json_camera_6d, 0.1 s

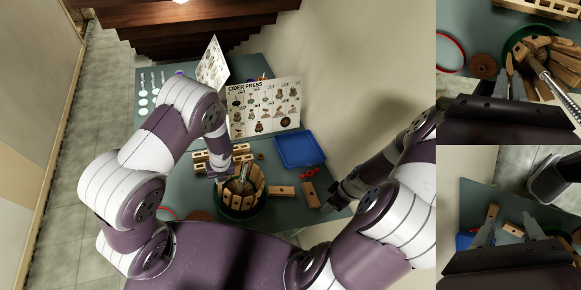R 411 218 765, 0 57 82, -76 53 -37, 60. L 8 132 800, 0 56 83, 98 -17 11, 11. Base. Camera 970, 0 -57 -82
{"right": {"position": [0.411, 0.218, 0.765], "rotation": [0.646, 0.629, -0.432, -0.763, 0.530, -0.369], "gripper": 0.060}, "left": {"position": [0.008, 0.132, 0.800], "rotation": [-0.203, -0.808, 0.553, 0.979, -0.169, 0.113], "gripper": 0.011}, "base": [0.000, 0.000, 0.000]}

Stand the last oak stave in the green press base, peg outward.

{"right": {"position": [0.411, 0.218, 0.765], "rotation": [0.646, 0.628, -0.433, -0.763, 0.531, -0.368], "gripper": 0.060}, "left": {"position": [0.013, 0.131, 0.801], "rotation": [-0.203, -0.803, 0.560, 0.979, -0.167, 0.115], "gripper": 0.000}, "base": [0.000, 0.000, 0.000]}
